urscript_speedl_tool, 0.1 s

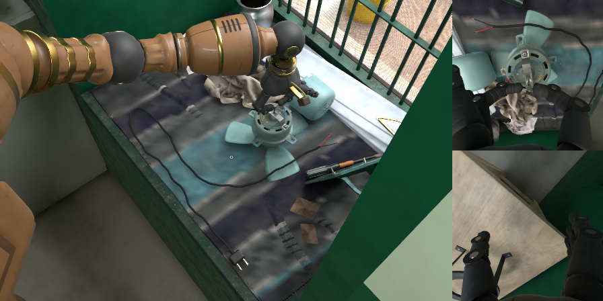R 114 818 -181, 0 100 0, 11 0 99, 126, tips 0 -75 145, 23 74 147, 0 74 147, -23 74 147. L 120 926 678, -1 100 0, -86 0 -51, 14, tips 0 17 129, 23 -102 129, 0 -15 130, -23 -98 133. Camera 1093, 0 86 51, 100 0 0

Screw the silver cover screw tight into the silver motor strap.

speedl(in_tool([0.000, 0.000, 0.000, 0.00, 0.00, 0.00]), a=5) # right
rq_move(0) # right
set_thumb([0.000, 0.000, 0.000]) # right
set_index([0.000, 0.000, 0.000]) # right
set_middle([0.000, 0.000, 0.000]) # right
set_ring([0.000, 0.000, 0.000]) # right
speedl(in_tool([-0.005, -0.001, -0.002, 0.02, 0.03, -1.91]), a=5) # left
rq_move(226) # left
set_thumb([0.000, 0.000, 0.000]) # left
set_index([0.000, 0.000, 0.000]) # left
set_middle([0.000, 0.000, 0.000]) # left
set_ring([0.000, 0.000, 0.000]) # left
